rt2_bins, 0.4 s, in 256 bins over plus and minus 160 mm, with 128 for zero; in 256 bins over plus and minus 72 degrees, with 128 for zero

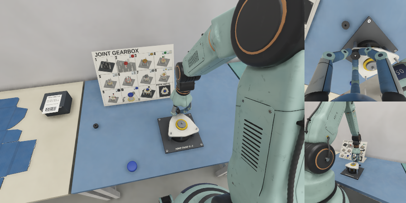R 409 3 97, 0 0 -100, -98 -18 0, 20, tips 0 -18 146, 16 9 146, -16 9 146. Base. Camera 43 197 700, 59 -11 -80, -18 -98 0

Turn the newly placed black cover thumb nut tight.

0 128 128 129 128 128 139 203 128 117 131 139 134 133 115 136 133 128 128 128
